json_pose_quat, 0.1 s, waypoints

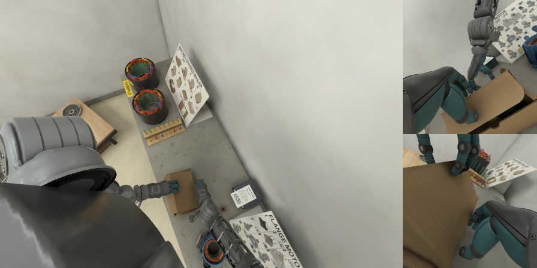R 207 86 55, 0 0 -100, 31 95 0, 50, tips 15 14 124, 21 79 125, 4 79 125, -12 80 122. L 99 167 139, 32 -11 -94, -89 32 -34, 42, tips 14 -18 124, 21 -76 126, 4 -75 125, -13 -76 122. Base. Head 55 69. Camera 192 46 1028, 21 30 -93, 82 -57 0
{"right": {"position": [0.207, 0.086, 0.055], "rotation": [0.000, -0.157, -0.988, 0.001], "gripper": 0.050, "thumb": [0.015, 0.014, 0.124], "index": [0.021, 0.079, 0.125], "middle": [0.004, 0.079, 0.125], "ring": [-0.012, 0.080, 0.122]}, "left": {"position": [0.099, 0.167, 0.139], "rotation": [0.100, -0.565, 0.807, -0.138], "gripper": 0.042, "thumb": [0.014, -0.018, 0.124], "index": [0.021, -0.076, 0.126], "middle": [0.004, -0.075, 0.125], "ring": [-0.013, -0.076, 0.122]}, "base": [0.000, 0.000, 0.000], "head": [0.959, 1.199]}

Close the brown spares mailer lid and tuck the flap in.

{"right": {"position": [0.208, 0.086, 0.055], "index": [0.021, 0.079, 0.126]}, "left": {"position": [0.119, 0.160, 0.126], "rotation": [0.092, -0.568, 0.808, -0.127], "thumb": [0.016, -0.019, 0.124], "index": [0.021, -0.075, 0.125], "ring": [-0.013, -0.075, 0.122]}, "base": [0.000, 0.000, -0.001], "head": [0.953, 1.199]}
